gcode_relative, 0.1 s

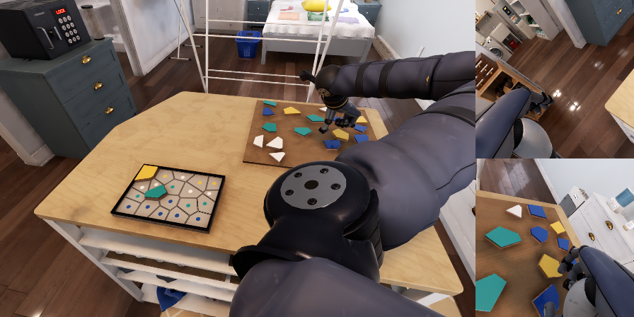R 101 -730 59, 0 1 -100, -51 -86 -1, 30, tips 16 16 107, 16 78 108, 6 44 74, -10 40 66, -22 39 59. L 610 -8 232, 1 0 -100, -100 0 -1, 96, tips 15 12 123, 21 -106 124, 4 -106 125, -13 -107 122, -28 -104 102. Base. Head -61 44. Camera 89 -72 497, 35 -63 -70, -88 -48 0

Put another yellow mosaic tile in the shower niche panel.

T1 G91 G1 X-10.3 Y-10.0 Z-1.2 A-0.2 B0.0 C-1.4 S30.0
